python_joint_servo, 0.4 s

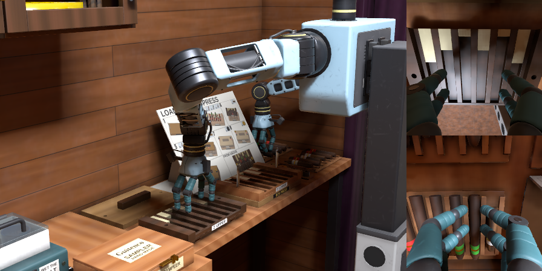R joints 51 50 -68 68 71 -76 -73, 503 -372 31, -6 0 -100, 1 100 0, 19, tips 19 -18 131, 19 17 130, -19 17 130, -19 -17 130. L joints 87 72 -125 124 -115 60 -31, 334 283 61, 0 0 -100, -1 -100 0, 86, tips 19 51 131, 19 -51 131, -19 -51 131, -19 52 131. Torso joints 864. Base. Camera -542 1418 617, 58 -78 -25, -80 -60 -1
right.servo_j([0.888, 0.864, -1.180, 1.183, 1.244, -1.330, -1.282])
right.gripper.move(0.019)
right.move_thumb(0.019, -0.018, 0.131)
right.move_index(0.019, 0.017, 0.130)
right.move_middle(-0.019, 0.017, 0.130)
right.move_ring(-0.019, -0.017, 0.130)
left.servo_j([1.510, 1.255, -2.173, 2.162, -2.000, 1.052, -0.547])
left.gripper.move(0.086)
left.move_thumb(0.019, 0.051, 0.131)
left.move_index(0.019, -0.051, 0.131)
left.move_middle(-0.019, -0.051, 0.131)
left.move_ring(-0.019, 0.052, 0.131)
torso.move(0.864)
base.move(0.000, 0.000, 0.000)

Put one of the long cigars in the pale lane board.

right.servo_j([0.824, 0.940, -1.181, 1.308, 1.245, -1.310, -1.228])
right.gripper.move(0.014)
right.move_thumb(0.019, -0.016, 0.130)
right.move_index(0.019, 0.014, 0.130)
right.move_middle(-0.019, 0.014, 0.130)
right.move_ring(-0.019, -0.014, 0.130)
left.servo_j([1.510, 1.257, -2.174, 2.164, -2.002, 1.052, -0.546])
left.move_thumb(0.019, 0.052, 0.131)
left.move_index(0.019, -0.052, 0.131)
left.move_ring(-0.019, 0.051, 0.131)
